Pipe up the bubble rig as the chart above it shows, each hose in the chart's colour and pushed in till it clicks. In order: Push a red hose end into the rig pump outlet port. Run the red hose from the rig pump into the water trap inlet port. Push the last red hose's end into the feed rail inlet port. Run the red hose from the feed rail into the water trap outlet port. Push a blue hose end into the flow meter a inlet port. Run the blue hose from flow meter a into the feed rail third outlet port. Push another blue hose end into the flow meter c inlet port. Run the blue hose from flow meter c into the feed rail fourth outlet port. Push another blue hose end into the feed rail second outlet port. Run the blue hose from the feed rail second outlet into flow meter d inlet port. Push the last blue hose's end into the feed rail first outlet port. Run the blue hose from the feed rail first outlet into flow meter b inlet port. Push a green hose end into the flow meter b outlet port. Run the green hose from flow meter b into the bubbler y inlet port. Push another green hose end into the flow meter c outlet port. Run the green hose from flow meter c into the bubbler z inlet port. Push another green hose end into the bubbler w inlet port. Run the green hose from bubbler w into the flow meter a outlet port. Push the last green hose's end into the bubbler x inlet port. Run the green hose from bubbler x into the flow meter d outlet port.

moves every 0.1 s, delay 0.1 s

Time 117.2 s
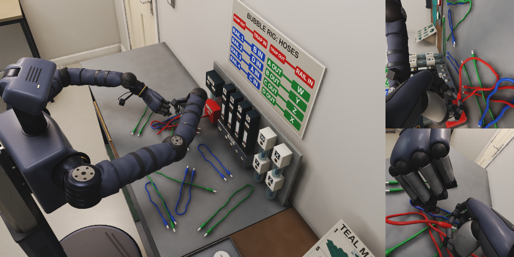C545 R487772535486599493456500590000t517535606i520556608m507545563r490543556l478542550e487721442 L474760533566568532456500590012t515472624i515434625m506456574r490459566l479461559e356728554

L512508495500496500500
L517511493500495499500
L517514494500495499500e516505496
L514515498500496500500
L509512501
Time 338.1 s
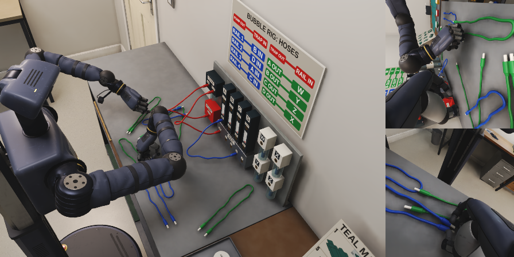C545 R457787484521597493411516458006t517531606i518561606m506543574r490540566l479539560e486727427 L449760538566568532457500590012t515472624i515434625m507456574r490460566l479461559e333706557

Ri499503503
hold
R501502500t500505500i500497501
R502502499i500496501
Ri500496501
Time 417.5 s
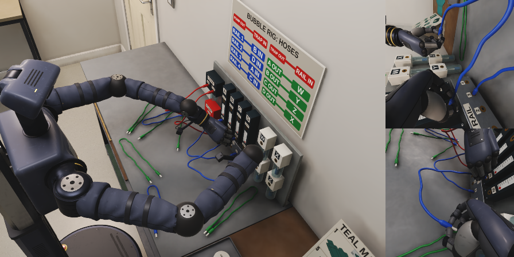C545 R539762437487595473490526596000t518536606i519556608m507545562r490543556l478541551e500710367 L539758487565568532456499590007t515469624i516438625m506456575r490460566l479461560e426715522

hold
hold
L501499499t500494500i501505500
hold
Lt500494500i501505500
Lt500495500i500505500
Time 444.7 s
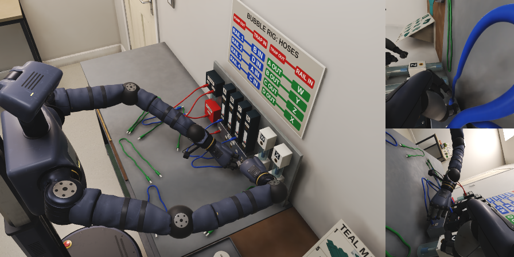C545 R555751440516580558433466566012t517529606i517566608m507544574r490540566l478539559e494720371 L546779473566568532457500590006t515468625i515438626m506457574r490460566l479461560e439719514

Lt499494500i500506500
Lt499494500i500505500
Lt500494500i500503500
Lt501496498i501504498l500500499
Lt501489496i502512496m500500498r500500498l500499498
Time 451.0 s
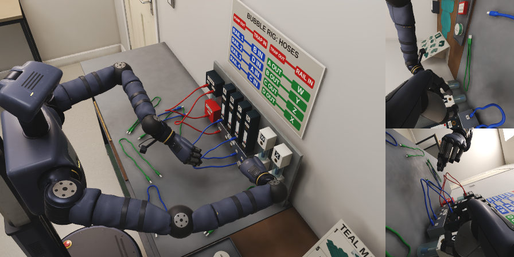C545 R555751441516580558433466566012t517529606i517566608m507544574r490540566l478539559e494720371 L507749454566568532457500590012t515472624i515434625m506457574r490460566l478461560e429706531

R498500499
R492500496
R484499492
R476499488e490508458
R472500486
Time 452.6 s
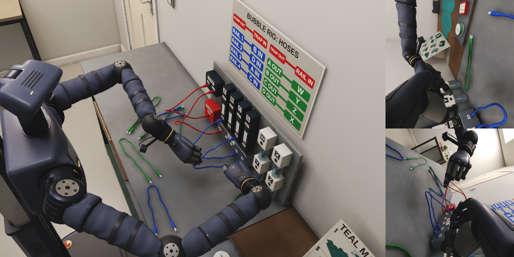C545 R542749434516580558433466566012t517529606i517566608m507544574r490540566l478539559e488723349 L507746454566568532457500590012t515472624i515434625m506457574r490460566l478461560e429703531

R499472500e500476500 L499473500e500475500
R500474500e500477500 L500474500e500475500
R500478500e500479500 L500478500e500478500
R500480500e500479500 L500479500e500480500
R500479500e500478500 L500478500e500479500
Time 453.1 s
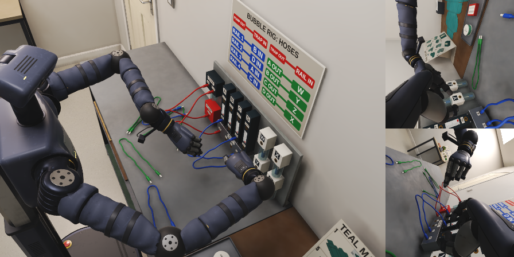C545 R542734434516580558433466566012t517529606i517566608m507544574r490540566l478539559e488708349 L507732454566568532457500590012t515472624i515434625m506457574r490460566l478461560e429689531

R500478500e500478500 L500478500e500478500
R499479500e500479500 L500479500e500479500
R500480500e500479500 L500480500e500480500
R500484500e500481500 L500485500e500483500
R500491500e499488500 L500492500e500489500
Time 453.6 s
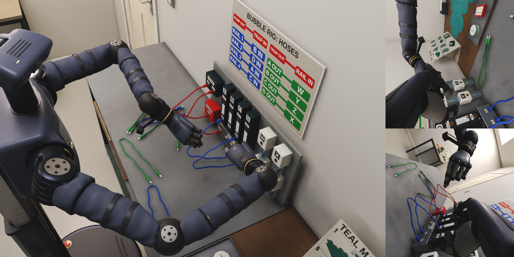C545 R542724434516580558433466566012t517529606i517566608m507544574r490540566l478539559e488699349 L507722454566568532457500590012t515472624i515434625m506457574r490460566l478461560e429679531

hold
hold
hold
hold
R499500500i500499500 L499500501
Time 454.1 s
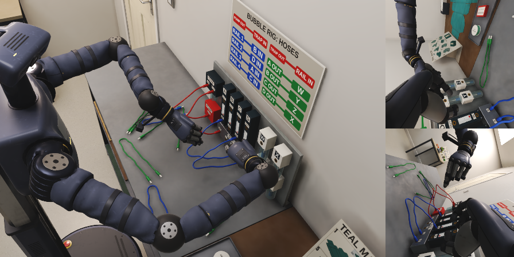C545 R542722434516580558433466566012t517529606i517566608m507544574r490540566l478539559e488696350 L507720454566568532457500590012t515472624i515434625m506457574r490460566l478461560e429677531

R496503499499503500500 L496504507
R492506496498507501500 L493509514
R488510494496510502500 L490514523
R484513492495512503500 L487518530
R481516491494515503500 L484522535
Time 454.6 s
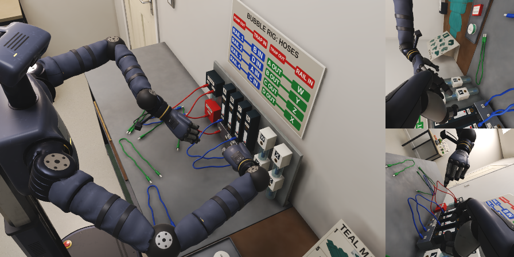C545 R537727431521583551443468576011t517529606i517565608m507544574r490540566l478539559e484697340 L503726463566568532457500590012t515472624i515434625m506457574r490460566l478461560e422681538

R480517491494516503500 L483524538
R480518490494517504500 L483526539
R481518490494517505500 L484525539e466510523
R481519490495517506500 L486521534e470505519
R481519490495517506500e487488482 L488517527e476505514
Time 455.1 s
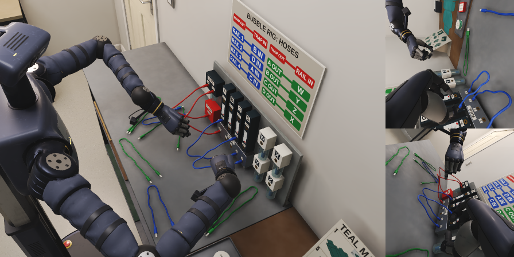C545 R528736426528590535469474592011t517529606i517565608m507544574r490540566l478539559e476695328 L495738481566568532457500590012t515472624i515434625m506457574r490460566l478461560e408686549

R482518489495517506500e489487484 L491512518e482504509
R482517489496517506500 L494508512e489503505
R482518490496517506500 L498504506e495499503
R483518490497517507500
R483518490498517507500
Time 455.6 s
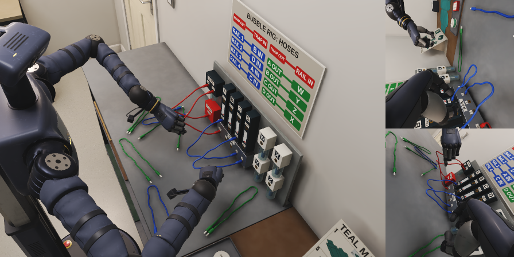C545 R519746420526595519502480598011t517529606i517565608m507544574r490540566l478539559e470689320 L492743489566568532457500590012t515472624i515434625m506457574r490460566l478461560e400688553

R483519489498517507500
R483518489498517508500
R483518490498517508500
R483518490499517507500
R484517489500518507500
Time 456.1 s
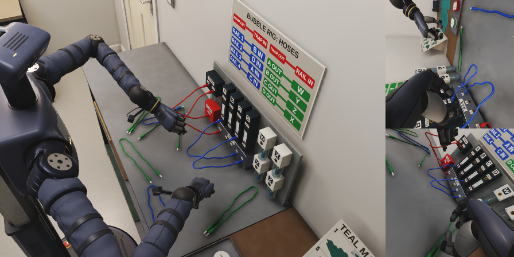C545 R508757413516598508537487592011t517529606i517565608m507544574r490540566l478539559e465689315 L492743489566568532457500590012t515472624i515434625m506457574r490460566l478461560e400688553

R484517489500518507500
R484518489500517507500
R484518489501517507500
R484518488502517508500
R484517488502517507500
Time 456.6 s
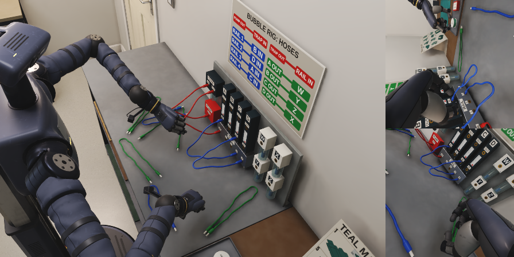C545 R500766407506600506563492577011t517529606i517565608m507544574r490540566l478539559e462691313 L492743489566568532457500590012t515472624i515434625m506457574r490460566l478461560e400688553

R484517488502518507500
R483517489503518507500
R484517489503517506500
R486515490503514505500
R489512492503512504500
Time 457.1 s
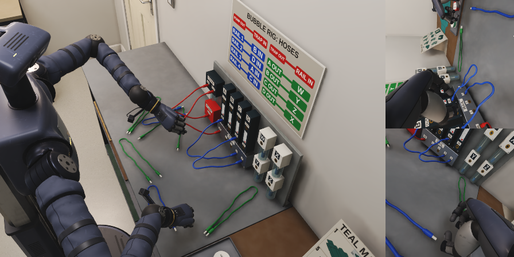C545 R491775401496599511585498553011t517529606i517565608m507544574r490540566l478539559e459692311 L492743489566568532457500590012t515472624i515434625m506457574r490460566l478461560e400688553

R492509495502508503500
R495506497501505502500
R497503498
hold
hold
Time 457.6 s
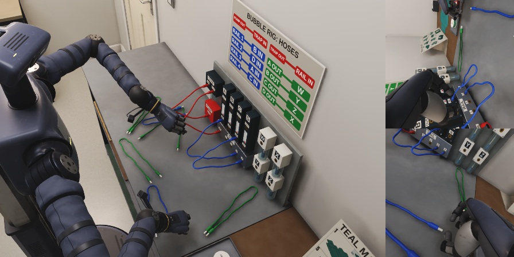C545 R488778399494599514590500544011t517529606i517565608m507544574r490540566l478539559e458693311 L492743489566568532457500590012t515472624i515434625m506457574r490460566l478461560e400688553

hold
R499504503t500501499i500498499
R497510506t500505498i501495498m500500498r500500498l501500499
R495516509500499500500t500502499i500498499m499500500r500500501l501500500
R495520510500498500500t501505499i501496499m500500498r500500498l500500498
R497520507t500498501i500502501m500500501r500500501l500500501
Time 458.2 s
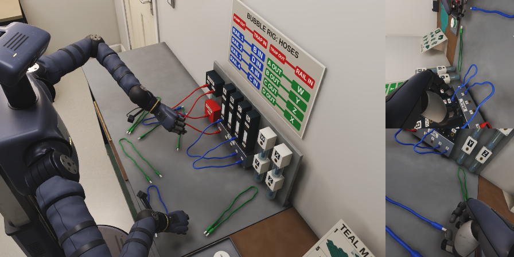C545 R487782401493599514590500544006t517532605i518562606m506544573r490540565l479539559e458697312 L492743489566568532457500590012t515472624i515434625m506457574r490460566l478461560e400688553

R499516503e504509506
R499511501
R500506500
hold
hold
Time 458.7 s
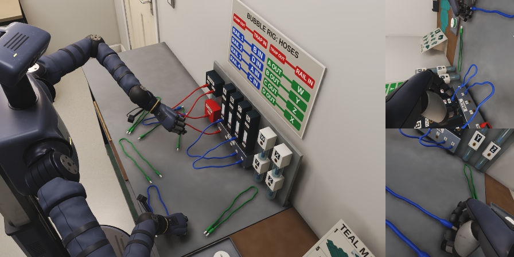C545 R486790403493599514589500545009t517530606i518564607m506544574r490540566l479539560e460703315 L492743489566568532457500590012t515472624i515434625m506457574r490460566l478461560e400688553

hold
Rt500504501i500496501
hold
Rt500504500i500495500
Ri501495500
Rt500502500i501495500
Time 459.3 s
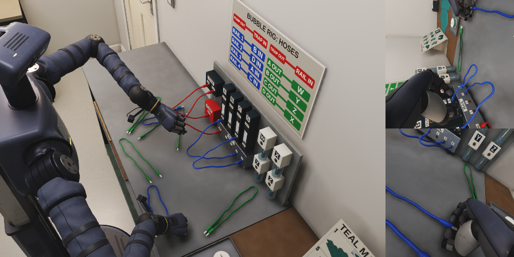C545 R486790403493599514589500545004t518534607i518560608m506544574r490540566l479539560e460703315 L492742489566568532457500590012t515472624i515434625m506457574r490460566l478461560e400688553

Rt500498499i500499499
Rt500501498i500498498m500500499r500500499l500500499
Rt501504497i501496497m500500497r500500497l500500497
Rl501500497
Rt501505498i501495498m500500497r500500497
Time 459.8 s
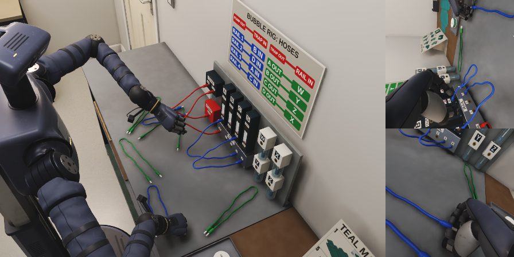C545 R486790403493599514589500545002t518534605i519557607m506544573r490540565l479539559e460703315 L492743489566568532457500590012t515472624i515434625m506457574r490460566l478461560e400688553

Rm500500497r500500497l501501498
Rt500505499m500500497l500500498
Ri500495498m500500497r500500497l500500498
Rt500505498m500500497l500500498
R500496500i501494498m500500497r500501497l500501498
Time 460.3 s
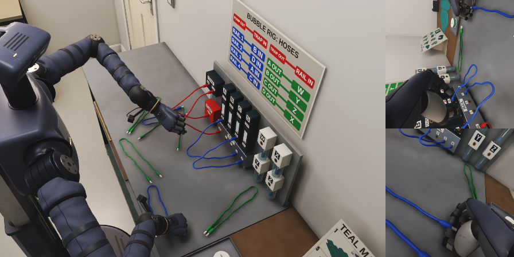C545 R486790403493599514589500545000t518535606i519557608m507544568r490540560l479540555e460703315 L492743489566568532457500590012t515472624i515434625m506457574r490460566l478461560e400688553

R500490500
R500485500i501494497m500501498r500501498l500501498
R500482500
R500485501
R500493500m500501499r499501499l500501499
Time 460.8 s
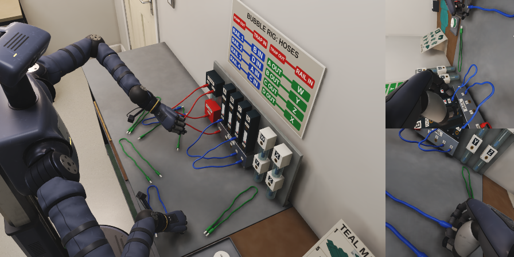C545 R486784403493599514589500545001t518535606i519556608m507545564r490541557l478541552e459699314 L492743489566568532457500590012t515472624i515434625m506457574r490460566l478461560e400688553

hold
hold
R500500500
R500496501t501509496i502491495m500499501r500501500
R500489501500499500500t502514493i503486491l501499501
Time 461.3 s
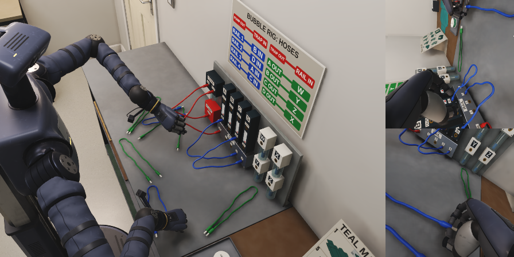C545 R486782403493599514589500545001t518535606i519556608m507545563r490542556l478542551e459698313 L492743489566568532457500590012t515472624i515434625m506457574r490460566l478461560e400688553

R501480502500497500500t502515492l501500500
R502471503500496500500t502516492i503486491m500500499
R503462504500494500500
R503455505500492501500
R503455507500488501500
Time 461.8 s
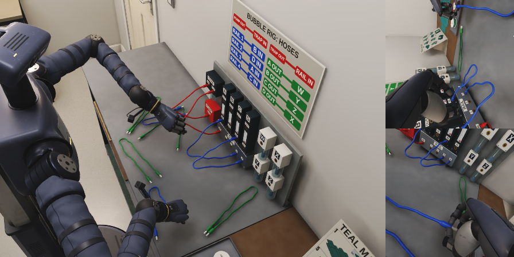C545 R487768405492599513586500552000t518536606i519556608m507545563r490543556l478542551e459692311 L492743489566568532457500590012t515472624i515434625m506457574r490460566l478461560e400688553

R503461509501485500500
R503472510501483500500
R503484510500482500500
R502493510500482501500
R502498510500482501500
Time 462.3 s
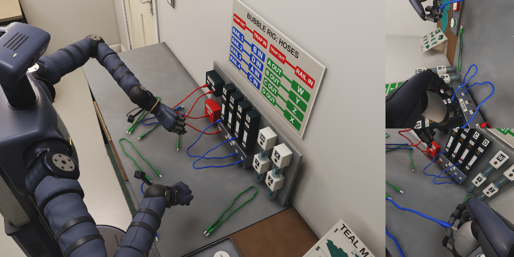C545 R488752409489599510567500574000t518536606i519556608m507545563r490543556l478542551e459685310 L492743489566568532457500590012t515472624i515434625m506457574r490460566l478461560e400688553

R502500510500482500500
R502500510500482500500
R501500510500482500500
R501500509500482500500
R502500509501481500500
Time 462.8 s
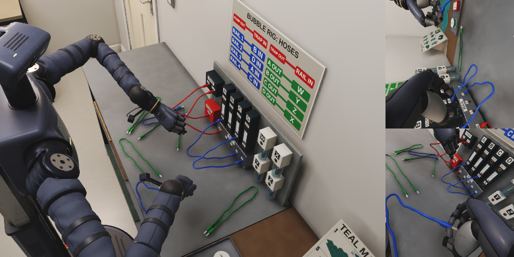C545 R489752415486599506539500592000t518536606i519556608m507545563r490543556l478542551e463689314 L492743489566568532457500590012t515472624i515434625m506457574r490460566l478461560e400688553

R502500510501481500500e513507513
R501500510500482500500e514506514
R501500510500482500500
R501500509500482500500 L500501497
R501499510500482500500 L500503491
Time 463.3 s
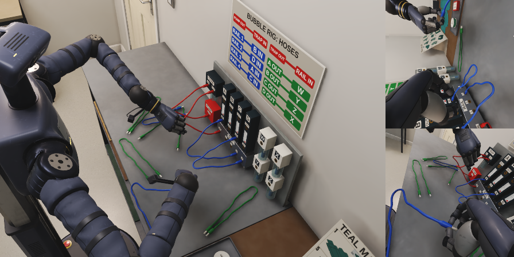C545 R490752420484599501506500600000t518536606i519556608m507545563r490543556l478542551e470693321 L492743489566568532456500590012t515472624i515434625m506457574r490460566l478461560e400688553

R502501510500482500500 L500506483
R504504511500482500500 L501509475
R509510512500482500500 L501512467
R516519515500483500500 L502514460
R523528516500485500500 L502515456
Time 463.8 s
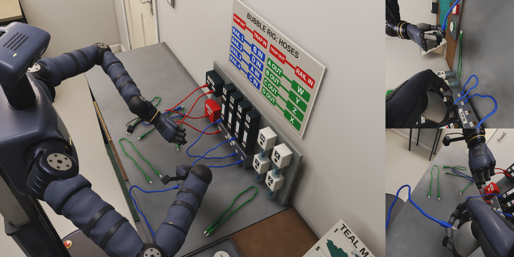C545 R493755425485599496473500596000t518536606i519556608m507545563r490543556l478542551e477699331 L492747476566568532456500590012t515472624i515434625m506457574r490460566l478461560e406694549

R527535516500489500500 L502516455
R526535513500493500500 L501516455e524523469
R522531510500495499500 L501516455e523520468
R517523507 L501516456e521520466
R512515505500499499500 L500516455e518521464
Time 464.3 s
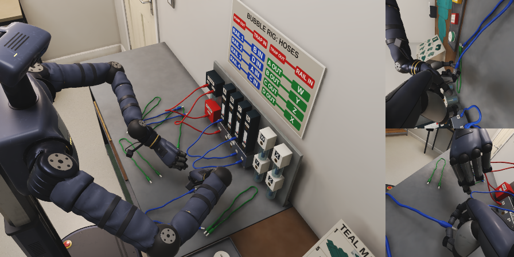C545 R506773433485599494457499590000t518536606i519556608m507545563r490543556l478542551e484710352 L494757450566568532456500590012t515472624i515434625m506457574r490460566l478461560e422709529

R507508503 L500514458e515518466
L501512465e511514470
L501509475e507510478
L500506483e504507485
L499503490e502504492
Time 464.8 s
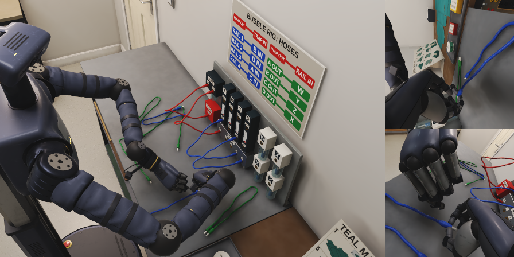C545 R508775434486599494457500590000t518536606i519556608m507545563r490543556l478542551e484711354 L494762433566568532456500590012t515472624i515434625m506457574r490460566l478461560e428715516

R500500501
hold
R500500500 L500500500
hold
L502501499500500499500
L505504498501500498500
L510509497502500496500
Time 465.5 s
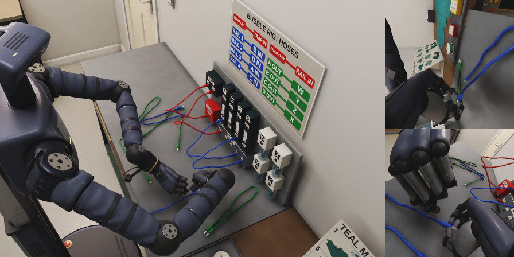C545 R508775434486599494457500590000t518536606i519556608m507545563r490543556l478542551e484711354 L495763431566568532456500590012t515472624i515434625m506457574r490460566l478461560e428717513

L515513496503499494500
L516515497502499494500
L513516499501500496500
L509513501501500498500
L505509501
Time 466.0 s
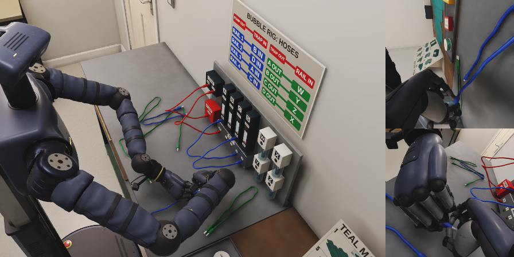C545 R508775434486599494457500590000t518536606i519556608m507545563r490543556l478542551e484711354 L502770430571561535456500590012t515472624i515434625m506457574r490460566l478461560e428721508

L502504501
hold
hold
hold
L501500501t500496500i500504500
L501501501
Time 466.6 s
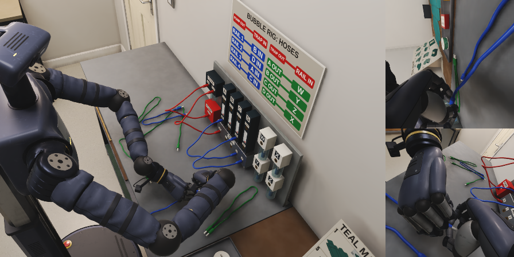C545 R508775434486599494457500590000t518536606i519556608m507545563r490543556l478542551e484711354 L503772431571560535456500590011t515472624i515435625m506457574r490460566l478461560e427722507

Lt500496500i500505500
Lt500497500i500505500
Lt500497500i501505500
Lt500497500i501505500
Lt500497501i500500499
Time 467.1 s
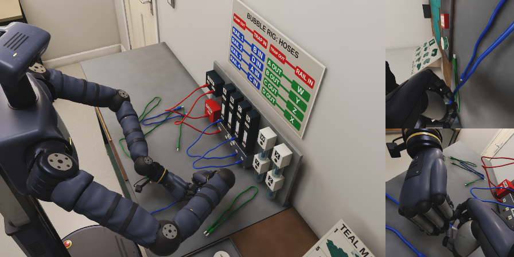C545 R508775434486599494457500590000t518536606i519556608m507545563r490543556l478542551e484711354 L504772431571560535456500590002t515466624i516441626m506457574r490460566l478461560e427722507

Lt499500500i500503499
Lt500496498i501507498m500500499r500500499l501500499
Lt501492497i502512497m500500497r500500497l501500497
Lt501490497i502512496
Lm500500497r500500497l501500497
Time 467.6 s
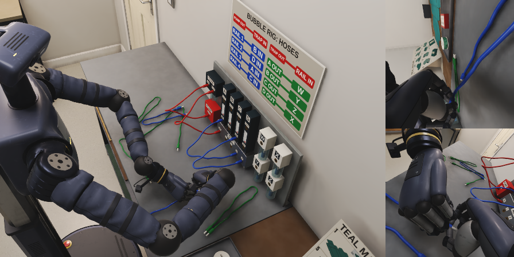C545 R508775434486599494457500590000t518536606i519556608m507545563r490543556l478542551e484711354 L504772431571560535455500590000t516465624i516443625m506456571r490460563l479461557e427722507

Lm500500497r500500497
Rt503515492i503485490 Lm500500497l501499498
Lm500500497r500500497l500500498
hold
Lm500500497r500499497l500500498
Lt501487496i502513495m500500497l500499498
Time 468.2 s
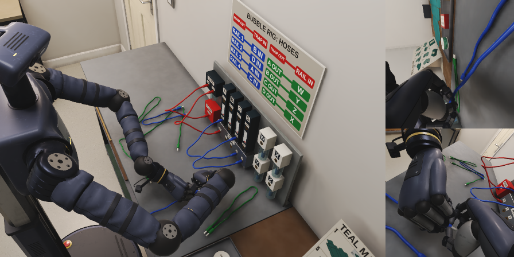C545 R508775434486599494457500590000t518536606i519556608m507545563r490543556l478542551e484711354 L504772431571560535456500590000t516465624i516443625m507456567r490460559l479461554e427722507

Lt502479492i504522491m500499498
Lt502474488i505527487m500499498r500499499l500499499
Lr500499499l500499499
Lt502474488i505527486l500499499
Li505528486r500499499
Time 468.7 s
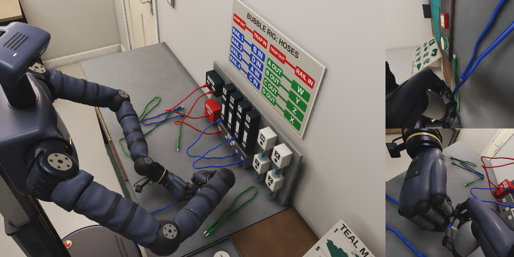C545 R508775434486599494457500590000t518536606i519556608m507545563r490543556l478542551e484711354 L504772431571560535455500590000t516464623i516443626m507455563r490458557l478459551e427722507

hold
Rt502511494i502488492
Rt500504498i500496498
Rt500499500i500501500
Rt500498500i500502500
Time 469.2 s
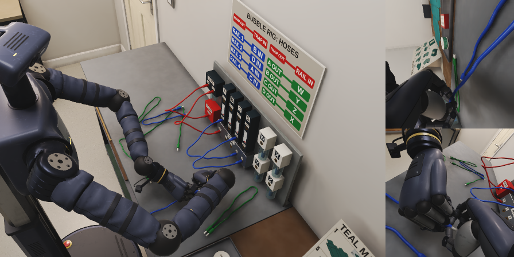C545 R508775434486599494457500590000t518535606i519556608m507545563r490543556l478542551e484711354 L504773431571560535456500590000t515464624i517444625m507455563r490457556l478459551e427722507

Rt500497500i500503500
Rt500496501i500504500
Rt499493500i499509500m500499505r500499502l500498502
Rt499496500i499509500m500498507r500498506l500499502
Rm500499507r500500505l501498505
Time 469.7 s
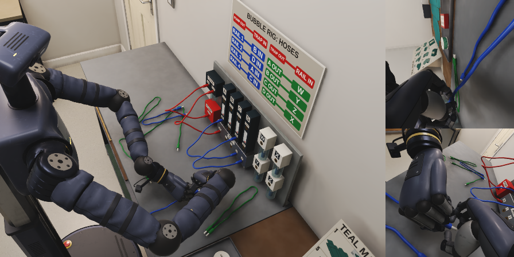C545 R508775434486599494457500590012t518528607i518566608m507543567r490541559l478541553e484711354 L504772431571560535455500590000t514463623i517444625m507455563r490457556l478459551e427722507

Ri500501500m500500506r500500502l500499504 Lt505475489m500500499
Ri500498500r500500502l500499502
Rm500501503r500500502l500500502
R500499501r500500502
R502493501r500500502
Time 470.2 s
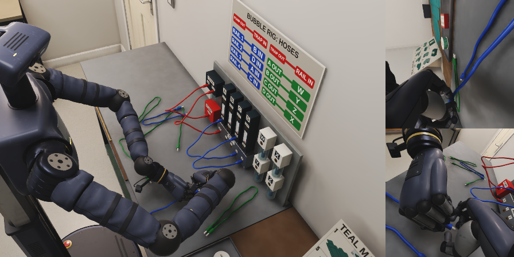C545 R508775434486599494457500590012t517528607i518566608m507544574r490541563l478540557e484711354 L504772431571560535455500590000t514463623i517444625m507455562r490457556l478459551e427722507

R504486501l500500502
R506477501 Lt507475489
R508471499r500499501e507485499
R510471492
R509475485r500499501 L500500500
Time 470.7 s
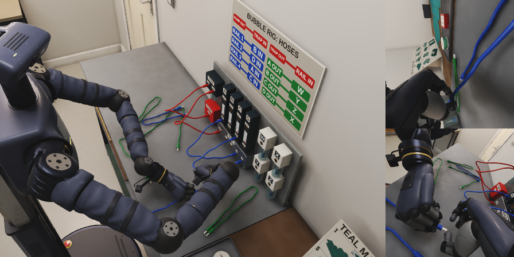C545 R511765434486599494457500590012t517528607i518566608m507544574r490541565l478540559e486707354 L504772431571560535456500590000t515463623i517444625m507455562r490457556l478459551e427722507

R507482486 L499505502500499500500
R504489490 L499512505500496501500
R502495495 L498517511499493501500e494509498
L497518516499490501500
L496512519499488502500
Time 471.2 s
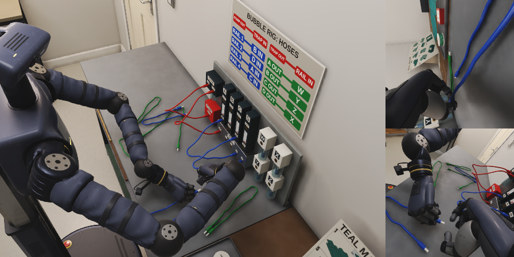C545 R514758428486599494457500590012t517528607i518566608m507544574r490540566l478540559e486703350 L503778434568561540449500586000t516464623i517444625m507455562r490457556l478459551e426725506

L496504519498487502500
R500499500 L496500518498487502500
L496500519499487502500
L497499519499487502500
L497499519498488502500
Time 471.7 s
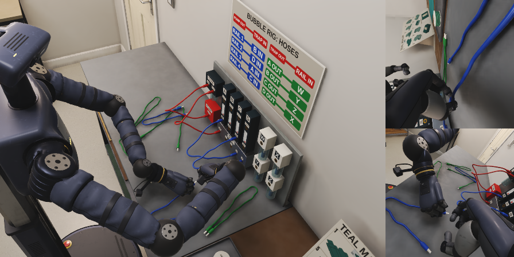C545 R514758428486599494457500590012t517528607i518566608m507544574r490540566l478540559e486702350 L500780446553565554429500570000t516464623i517444625m507455562r490457556l478459551e421730507

L497499518498488502500e498501503
L497500517499489501500
L498499512499492501500
L499500508499494501500
L499500504
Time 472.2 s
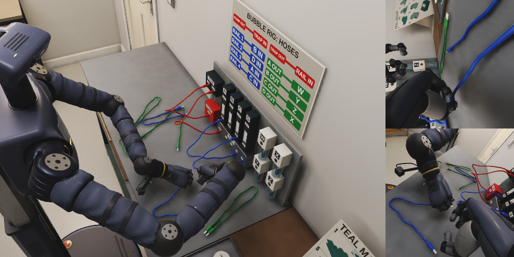C545 R514758428486599494457500590012t517528607i518566608m507544574r490540566l478540559e486703350 L498780453542568560418500558000t516464623i517444625m507455562r490457556l478459551e420730508

hold
hold
hold
R503506499500502500500t500501500
R506512498500505500500
R509518497500508500500
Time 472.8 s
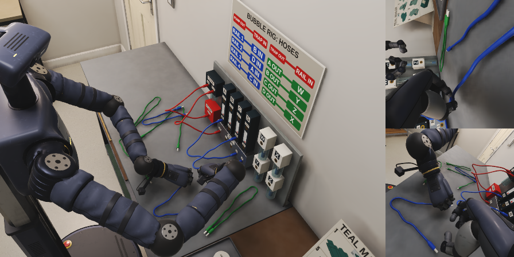C545 R515759428486599494458500591012t517528607i518566608m507544574r490540566l478540559e486703350 L498780454541568560417500556000t516464623i517444625m507455562r490457556l478459551e420731508

R512523495500510500500
R514527495500512500500
R515529495500513500500
R514526496500511500500
R511521496500509499500
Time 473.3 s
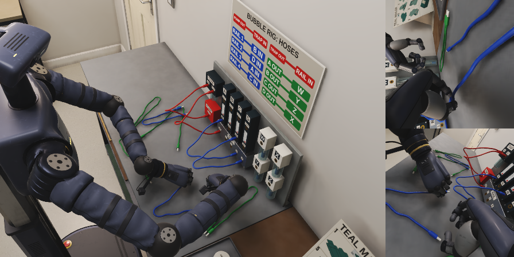C545 R521771426485599497476500597012t517529607i518566608m507544574r490540566l478540559e484708350 L498780454541568560417500556000t516464623i517444625m507455562r490457556l478459551e420731508

R508514497500507499500
R505509498500505500500
R502504499
hold
R500500500
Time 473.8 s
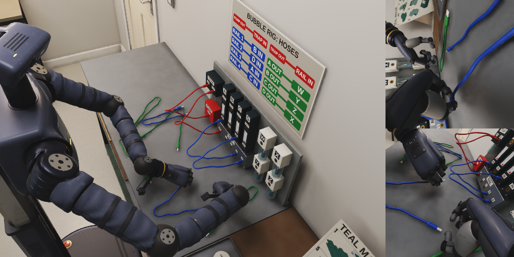C545 R525778425484599498487500599012t517529607i518566608m507544574r490540566l478540559e483711351 L498780454541568560417500556000t516464623i517444625m507455562r490457556l478459551e420731508

hold
R499501500
R496504500t500503499i500496499m500500499r500500499l501500499e500498498
R492509500t500500499i500499500m499500500r500500501l501499500
R489515499t501504498i501496498m500500499r500500499l501500499
R487520498t500500501i500501500m500500501r500500501l500500501
R491519499t500499501
